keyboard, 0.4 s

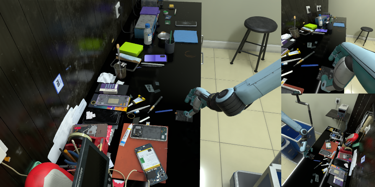R 173 736 666, -52 84 11, 21 0 98, 37, tips 18 18 137, 18 93 138, 7 52 88, -12 48 79, -26 47 71. Camera 801, -3 69 72, 100 4 0

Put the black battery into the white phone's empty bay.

> f3 w1 l1
